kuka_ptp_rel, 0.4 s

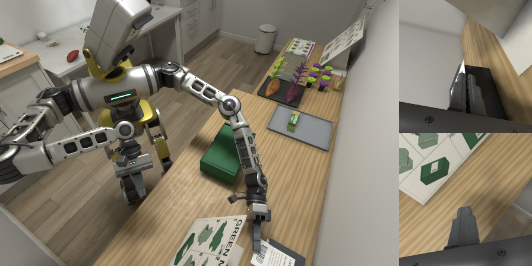R joints 100 21 -95 119 -121 93 -77, 450 -37 933, 64 -6 -76, -9 -100 0, 0. L joints 83 33 -119 47 51 25 -39, 733 230 849, 82 -52 -23, -19 12 -97, 2. Torso joints 314. Base. Camera 791 0 1552, -59 29 -75, 43 90 1

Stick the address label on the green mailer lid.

L: PTP_REL {A1 1.32, A2 1.40, A3 0.50, A4 2.92, A5 -0.12, A6 -1.58, A7 -0.54}
L: GRIP(0.4)
